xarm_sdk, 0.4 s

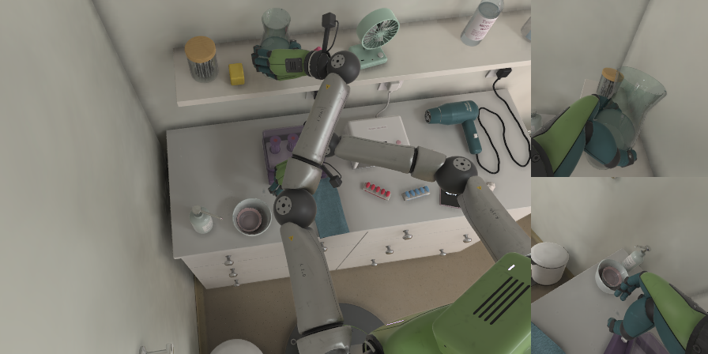R 559 139 124, 0 4 -100, -12 99 4, 40, tips 15 20 124, 23 74 126, 7 74 125, -10 40 66, -22 40 59. L 818 112 464, 85 1 -52, 1 -100 -1, 70, tips 17 -4 124, 21 -88 124, 4 -90 126, -12 -93 121, -28 -91 109. Camera 134 346 1272, 39 -12 -91, -29 -96 1
right.set_servo_cartesian([559.2, 139.3, 123.9, 177.7, 0.2, -173.2])
right.set_gripper_position(350)
right.move_thumb(14.6, 19.6, 124.2)
right.move_index(23.2, 74.1, 125.6)
right.move_middle(6.6, 74.2, 125.3)
right.move_ring(-9.7, 40.0, 65.9)
right.move_little(-21.5, 39.5, 59.2)
left.set_servo_cartesian([817.7, 111.8, 463.6, -178.5, -58.7, -1.0])
left.set_gripper_position(621)
left.move_thumb(17.3, -4.0, 123.9)
left.move_index(21.2, -88.2, 124.5)
left.move_middle(4.4, -90.1, 125.6)
left.move_ring(-12.3, -92.9, 121.5)
left.move_little(-27.6, -90.6, 108.7)

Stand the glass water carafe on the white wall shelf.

right.set_servo_cartesian([559.2, 139.4, 123.9, 177.7, 0.2, -173.2])
right.set_gripper_position(351)
right.move_thumb(14.7, 19.7, 124.3)
right.move_index(23.2, 74.3, 125.6)
right.move_middle(6.6, 74.3, 125.3)
right.move_ring(-9.7, 40.0, 66.1)
right.move_little(-21.3, 39.4, 58.6)
left.set_servo_cartesian([817.7, 111.9, 461.6, -178.8, -58.6, -0.7])
left.set_gripper_position(650)
left.move_thumb(17.6, -2.7, 123.9)
left.move_index(21.4, -89.6, 124.4)
left.move_middle(4.4, -91.3, 125.6)
left.move_ring(-12.4, -94.1, 121.4)
left.move_little(-27.8, -93.1, 108.5)
